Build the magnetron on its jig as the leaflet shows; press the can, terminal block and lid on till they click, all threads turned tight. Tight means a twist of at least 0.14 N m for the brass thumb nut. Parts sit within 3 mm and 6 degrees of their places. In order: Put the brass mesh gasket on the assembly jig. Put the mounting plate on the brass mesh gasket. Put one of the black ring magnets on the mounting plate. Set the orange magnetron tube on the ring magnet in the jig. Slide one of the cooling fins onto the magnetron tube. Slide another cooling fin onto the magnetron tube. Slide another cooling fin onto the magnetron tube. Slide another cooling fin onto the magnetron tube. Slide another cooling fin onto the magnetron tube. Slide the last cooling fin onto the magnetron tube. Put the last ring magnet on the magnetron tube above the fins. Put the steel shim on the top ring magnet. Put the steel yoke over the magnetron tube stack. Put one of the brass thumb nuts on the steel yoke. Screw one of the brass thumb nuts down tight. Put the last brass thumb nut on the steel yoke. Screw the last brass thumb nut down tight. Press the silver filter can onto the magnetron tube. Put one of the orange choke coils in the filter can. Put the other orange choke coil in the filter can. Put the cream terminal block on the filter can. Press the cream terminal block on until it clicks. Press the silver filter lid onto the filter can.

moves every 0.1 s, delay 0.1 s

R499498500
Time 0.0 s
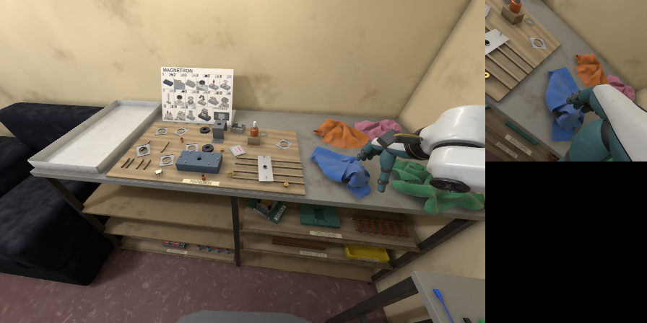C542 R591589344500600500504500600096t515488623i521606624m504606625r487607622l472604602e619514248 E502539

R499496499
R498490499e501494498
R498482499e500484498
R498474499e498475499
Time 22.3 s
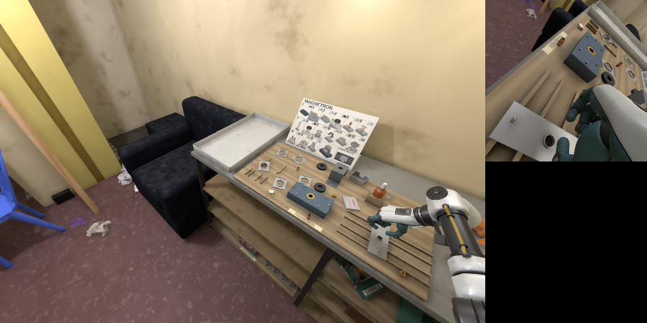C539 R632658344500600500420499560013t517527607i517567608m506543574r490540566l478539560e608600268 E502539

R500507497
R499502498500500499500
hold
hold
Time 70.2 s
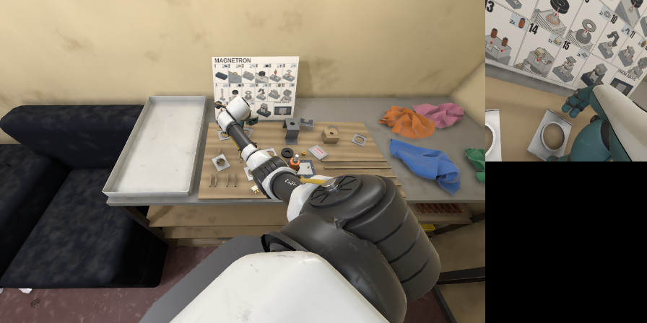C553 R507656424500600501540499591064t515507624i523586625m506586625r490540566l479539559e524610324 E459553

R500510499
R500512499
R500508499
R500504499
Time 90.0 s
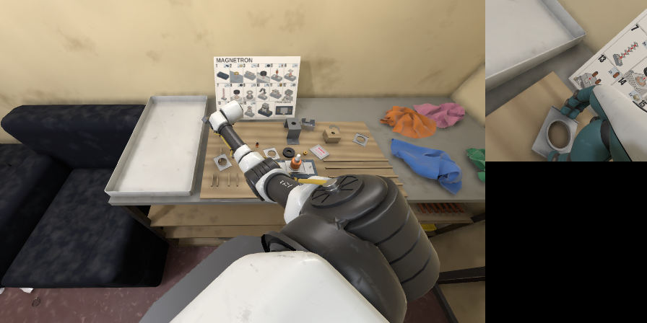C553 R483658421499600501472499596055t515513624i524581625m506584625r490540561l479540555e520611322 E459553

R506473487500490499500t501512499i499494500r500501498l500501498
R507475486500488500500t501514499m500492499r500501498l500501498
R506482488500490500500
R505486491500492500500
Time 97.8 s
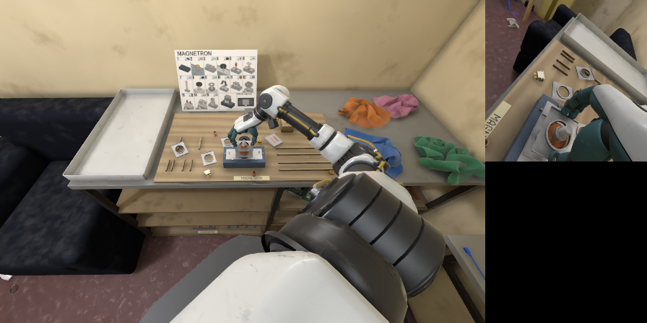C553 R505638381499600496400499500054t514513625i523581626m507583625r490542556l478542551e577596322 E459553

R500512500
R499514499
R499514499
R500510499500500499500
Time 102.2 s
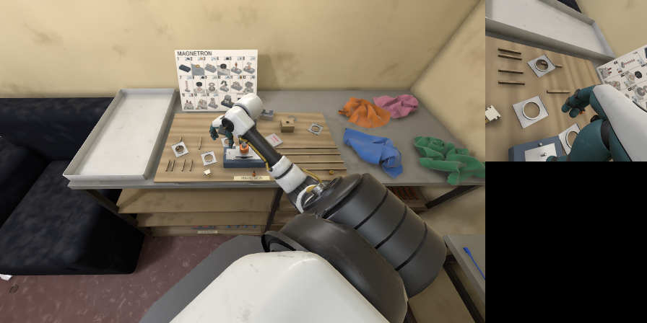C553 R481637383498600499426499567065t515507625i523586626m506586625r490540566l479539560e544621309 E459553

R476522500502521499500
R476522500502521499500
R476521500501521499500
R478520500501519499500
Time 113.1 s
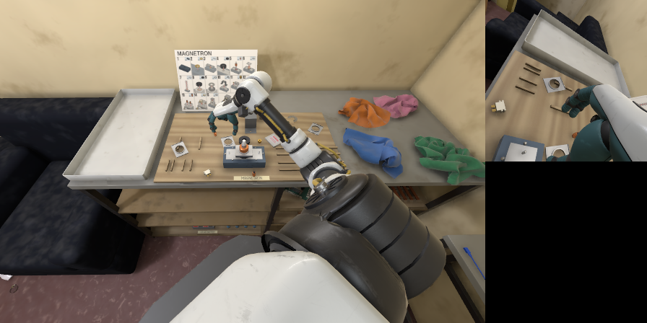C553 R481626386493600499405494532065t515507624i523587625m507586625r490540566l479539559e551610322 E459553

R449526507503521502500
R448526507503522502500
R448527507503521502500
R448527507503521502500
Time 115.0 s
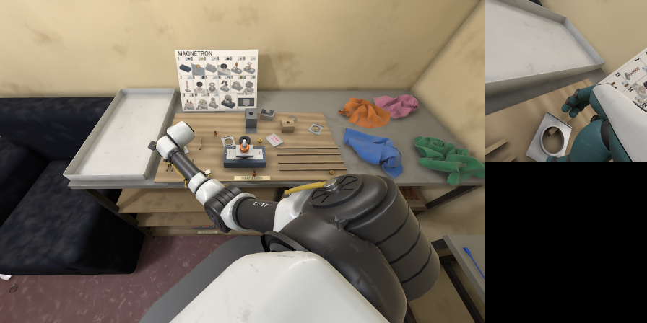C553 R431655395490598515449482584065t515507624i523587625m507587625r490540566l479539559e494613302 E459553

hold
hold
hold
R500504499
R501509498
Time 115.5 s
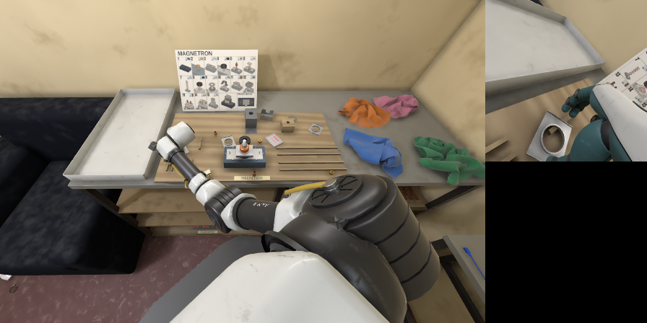C553 R431655395490598515449482584065t515507624i523587625m507587625r490540566l479539559e494614302 E459553

R501511498
R501508498
R500503499
hold
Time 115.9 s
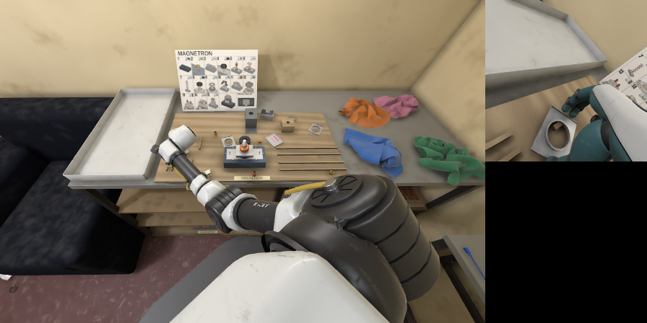C553 R432659395490598515449482584065t515507624i523587625m507587625r490540566l479539559e494614302 E459553

Ri500499500
Rt500501500
hold
Rt499500500i500495500m500495500
hold
Ri500495500m500495500
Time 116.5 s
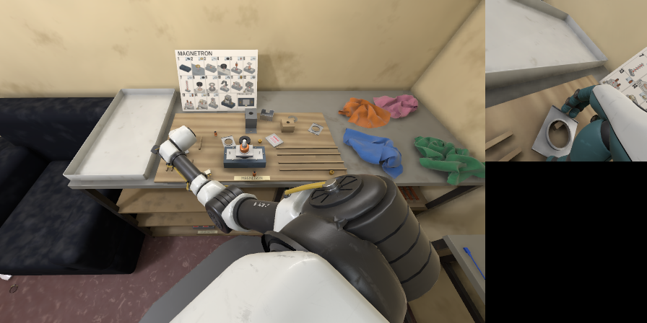C553 R432659395490598515449482584062t515507624i523583625m507584625r490540566l479539559e494614302 E459553

Ri500495500m500495500
R500500498i500495500m499500500
Ri500495500
Rt501505500i500499500m500498500
Rt501511500i500496500m500495499r500500498l500501498
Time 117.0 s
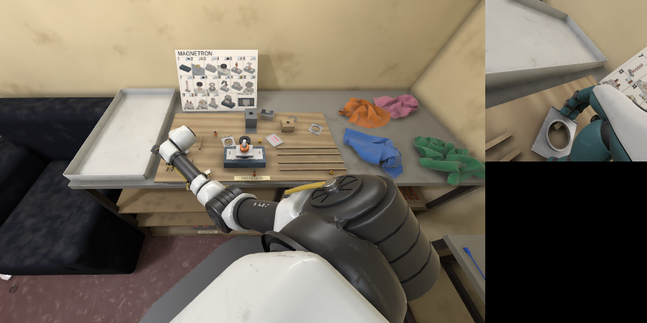C553 R431659395490598515449482584060t514506624i524580626m506583625r490540566l479539559e494614302 E459553

Rt501516499i499493499m500492498r500500497l501500497
Rt501514499l501501497
R500499498r500500497l501501498
R500497498r500500497l501500498
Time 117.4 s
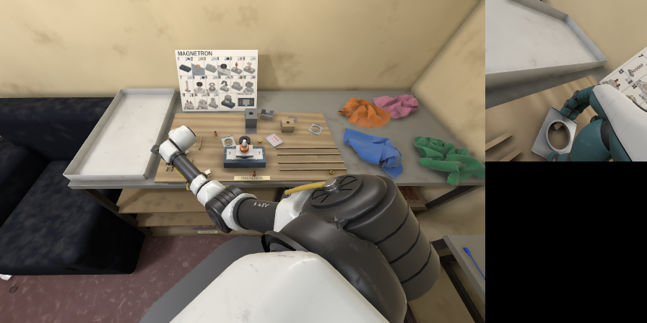C553 R431659395490598515449482584054t515512624i523580625m506582625r490540563l479540556e494614302 E459553

R501492498l500500498
R501485498m500493499r500500497l500500498
R509478498500497499500
R522475496499492499500r500501497l500501498
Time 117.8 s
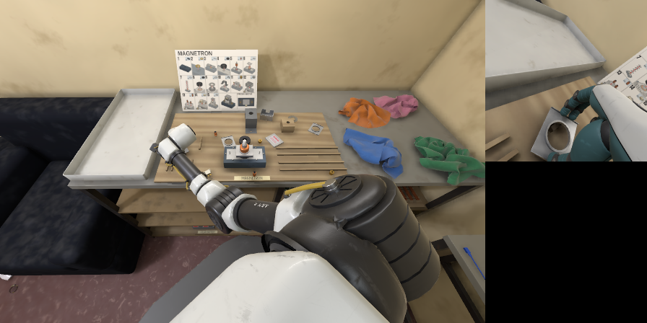C553 R433655395491598515448483584054t515511624i523579625m506582625r490540560l479540554e495615302 E459553

R536475494498486499500
R544475492498482498500
R547475491498480498500r499501498l500501498
R548475491497480498500
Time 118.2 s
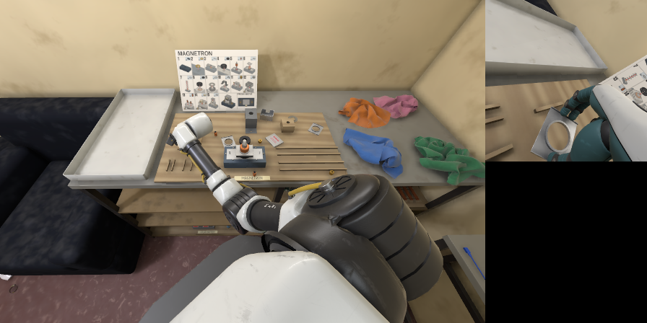C553 R448646392490599510431486571054t515511624i523579625m506582625r490541557l479541552e509620304 E459553

R548475491497480497500
R549474491498480497500
R549475490498479497500
R549475490498479497500
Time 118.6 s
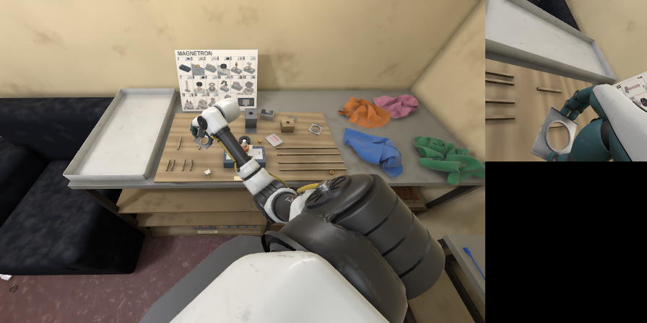C553 R468636389492600506414490550054t515511624i523579625m506582625r490542556l478542551e532620313 E459553

R549475490498480497500
R549475491498480497500
R549474491498480497500
R549475491498480497500
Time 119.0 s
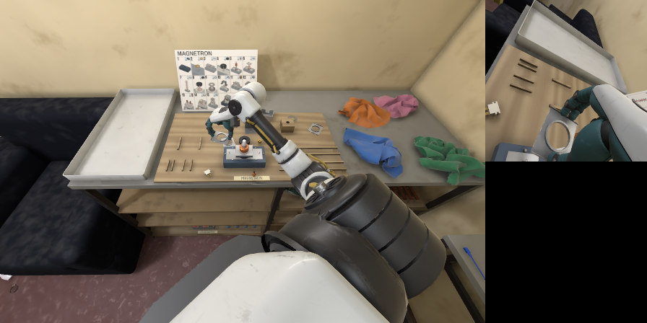C553 R487627385495600502403495524054t515511624i523579625m506582625r490542556l478542551e560607322 E459553

R546483491499481497500
R542498492499483498500
R532513494499488499500
R518525497499493499500
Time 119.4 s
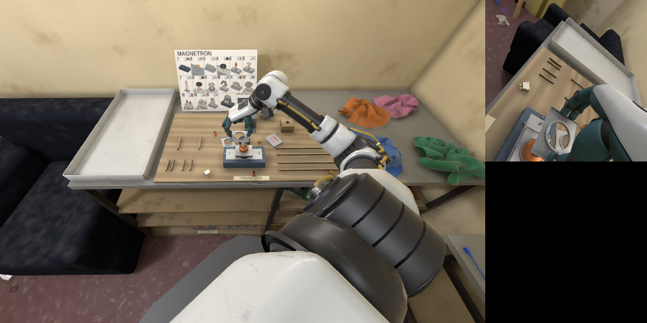C553 R503626382498600500400498501054t515511624i523579625m506582625r490542556l478542551e580588325 E459553

R506527499
R500523499
R499514500
hold
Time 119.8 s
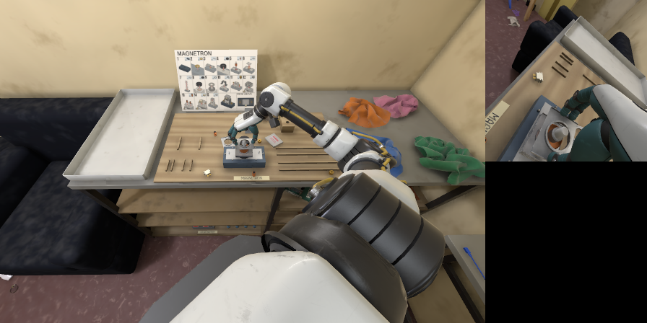C553 R505636381499600500400499498054t515511624i523579625m506582625r490542556l478542551e579593322 E459553

hold
R500498499
hold
hold
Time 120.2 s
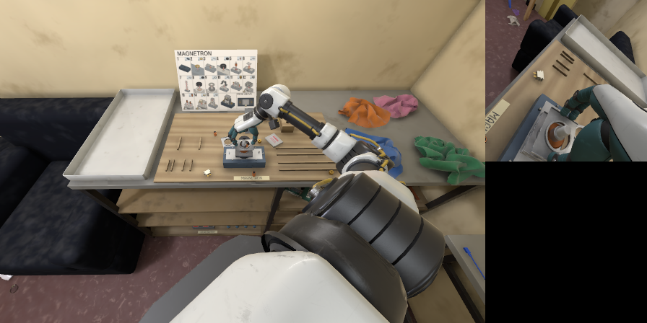C553 R505636381499600500400499498054t515511624i523579625m506582625r490542556l478542551e579593322 E459553

hold
R498499499500501500500
hold
R498499499499501499500
R498499499
R498500499
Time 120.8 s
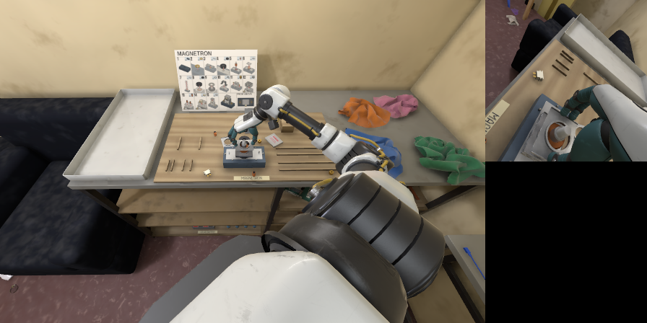C553 R505636381499600499400499499054t515511624i523579625m506582625r490542556l478542551e578595322 E459553

R498502499500501500500
R499504499
R499506499
R500508499
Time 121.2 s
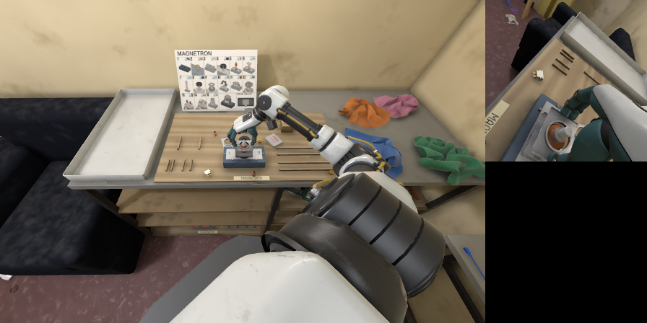C553 R504638381499600499400499500054t515511624i523579625m506582625r490542556l478542551e577596322 E459553

R500510499
R499512499
R499508499
hold
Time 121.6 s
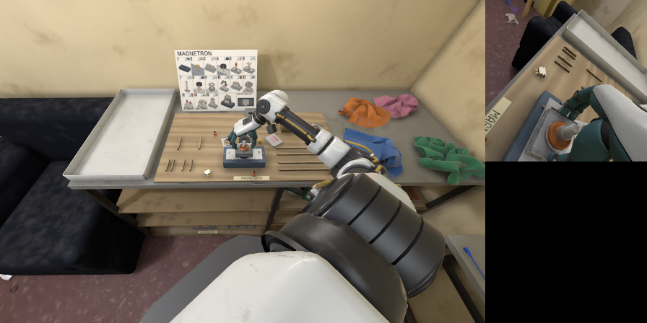C553 R504642381499600499400499500054t515511624i523579625m506582625r490542556l478542551e575599320 E459553

hold
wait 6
Rt501510499i500495499m500494499r500501500l500500501
Rt501505500i500499500m500498500r500500503l501499503
R498498500t500498500i500505500m500503500r500498508l501498507
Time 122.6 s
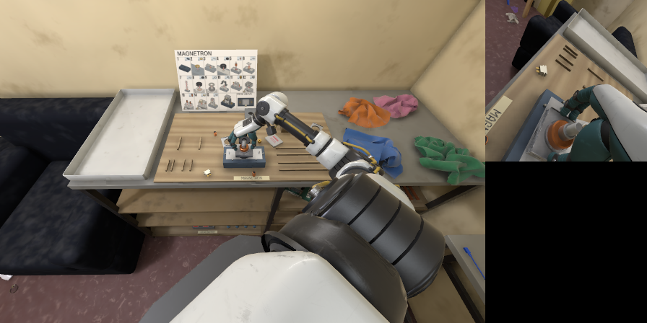C553 R504643381500600499400500500054t515511624i523579625m506582625r490542557l478542552e575599320 E459553

Rt500496500i500507500m500505500l501498505
Rt500495500i500508500m500505500r500499504
Ri500504500m500503500r500500502l500500502
Rt500499500r500500502l500500502
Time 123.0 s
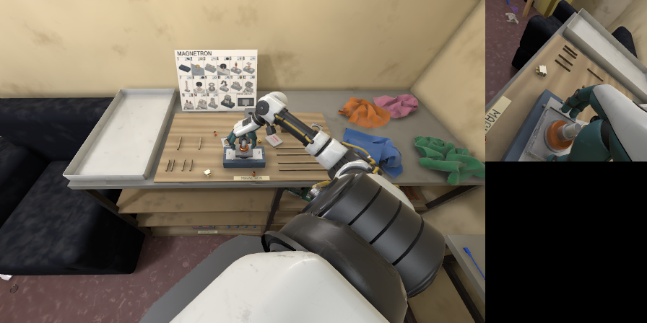C553 R504642382500600499400500500065t515507625i523587625m506587625r490540564l479540558e575599320 E459553

hold
Rr500500502l500500501
R500498498r500500501
hold
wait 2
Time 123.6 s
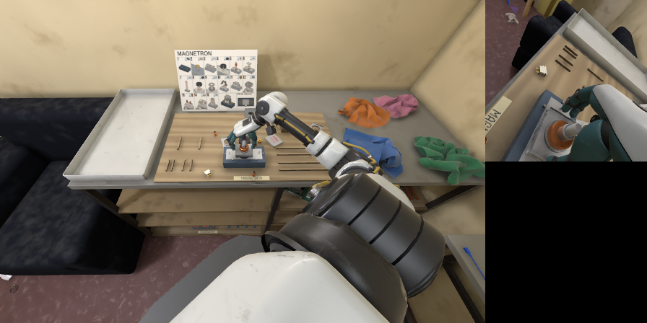C553 R504642381499600499400499500064t515507624i523587625m506587625r490540566l478540559e575599320 E459553

R499496500
R499492500
R499484499
R500475499
R500462499
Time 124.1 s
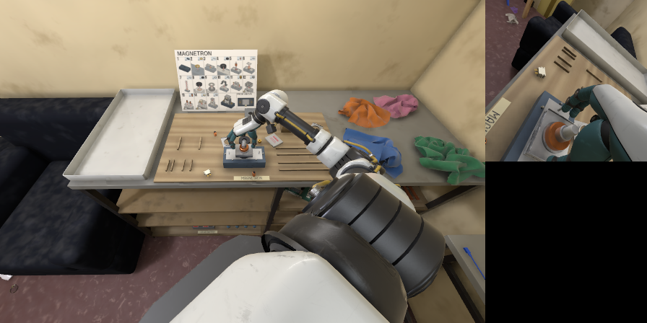C553 R504639381500600499400500500064t515507624i523587625m506587625r490540566l478540559e577596322 E459553

R499452500500501500500
R496449502500505500500
R494454506500510500500
R491476510500515500500
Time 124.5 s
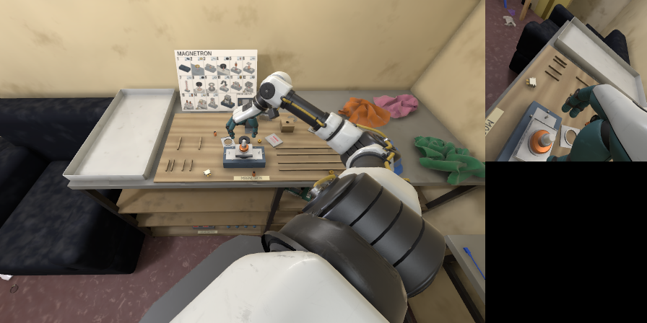C553 R504621382500600499400500505064t515507624i523587625m506587625r490540566l478540559e581585327 E459553

R489497513500518500500
R488513514500520500500
R489518514500521500500
R489520514500521500500
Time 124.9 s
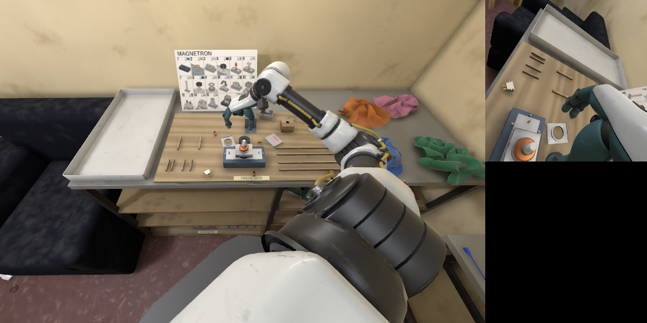C553 R500620388499600499404500529064t515507624i523587625m506587625r490540566l478540559e574594325 E459553

R489519514501521500500
R488518513501520500500
R489518513501520500500
R489519513501520499500
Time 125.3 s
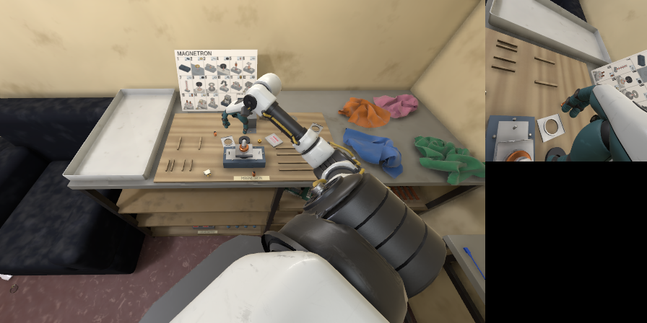C553 R496628393499600499416499555064t515507624i523587625m506587625r490540566l478540559e562607321 E459553

R489519514501521499500
R489519514501521500500
R489518514501520500500
R489518513501520499500
